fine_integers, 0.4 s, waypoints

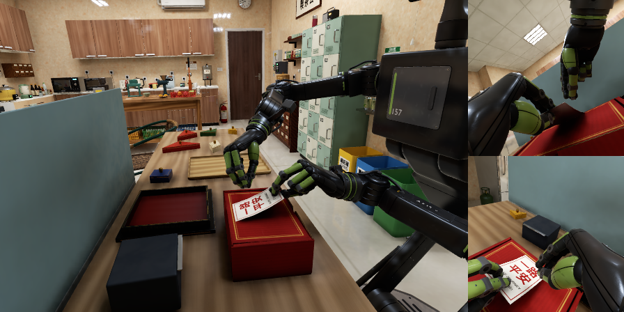R 555 20 936, 7 51 -86, 94 26 22, 0, tips 15 41 124, 24 50 125, 6 50 125, -10 41 61, -21 40 54. L 495 67 926, 90 -8 -44, -44 -3 -90, 0, tips 15 -39 124, 24 -50 125, 6 -51 125, -10 -43 56, -22 -42 51. Base. Camera 698 572 1187, -20 -93 -31, -98 22 -3
55502,2030,93614,-16419,-22780,-6814,0,1503,4148,12372,2409,5017,12510,613,4989,12482,-977,4103,6075,-2121,3997,5441,49520,6704,92556,-15464,15715,-10507,0,1531,-3915,12374,2445,-4950,12530,606,-5138,12486,-1035,-4307,5576,-2187,-4158,5121,0,0,0

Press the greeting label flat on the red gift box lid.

56506,6423,91027,-16452,-22773,-6843,0,1506,4422,12284,2351,4835,12441,600,4814,12392,-987,4113,6093,-2021,4011,5498,48924,6886,91074,-15775,16003,-10206,0,1627,-4828,12062,2256,-4402,12318,559,-4743,12257,-1058,-4342,5548,-2147,-4159,5160,1,-5,-1
